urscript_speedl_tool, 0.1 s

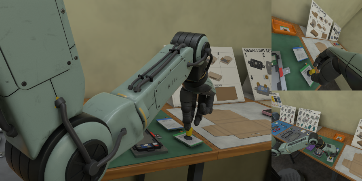R 180 258 616, 3 100 4, 57 -5 82, 26, tips 19 34 149, 31 79 150, 8 79 150, -13 48 79. Camera 328, 1 27 96, 100 -5 0

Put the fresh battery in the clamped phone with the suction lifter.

speedl(in_tool([0.001, -0.007, 0.072, 0.00, 0.00, 0.00]), a=5)
rq_move(199)
set_thumb([0.000, 0.000, 0.000])
set_index([0.000, 0.000, 0.000])
set_middle([0.000, 0.000, 0.000])
set_ring([0.000, 0.000, 0.000])
